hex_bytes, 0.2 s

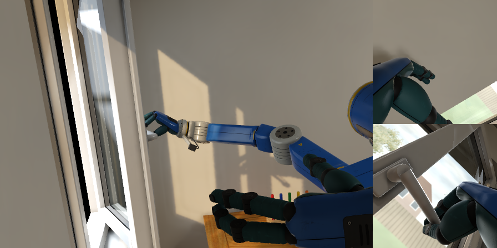R -201 405 1406, -94 31 -12, -30 -95 -12, 0, tips 16 35 124, 21 45 123, 6 47 123. L 69 190 426, -43 -1 90, 90 -13 42, 96, tips 15 12 123, 21 -106 124, 4 -106 125. Base. Camera 1711, -3 27 96, 100 9 0

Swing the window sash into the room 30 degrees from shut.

7EE7F37DB7F880F7FEFFF80B7F28058007F07F3800800800800800800800800800000800800800800800800800800800800800800
